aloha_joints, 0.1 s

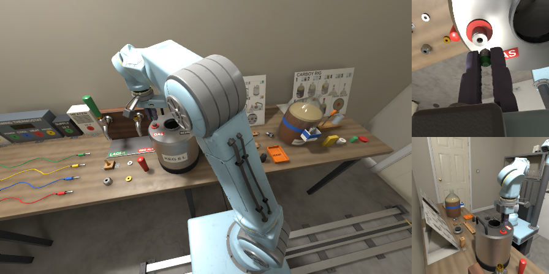R joints -45 24 -16 81 -21 91 15, 490 294 279, 0 -1 -100, -22 -98 1, 10. Torso joints 396. Camera 18 170 633, 67 -13 -73, -19 -98 0
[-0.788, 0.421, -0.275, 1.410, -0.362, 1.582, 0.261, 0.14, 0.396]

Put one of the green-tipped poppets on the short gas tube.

[-0.788, 0.433, -0.272, 1.398, -0.355, 1.576, 0.266, 0.00, 0.396]
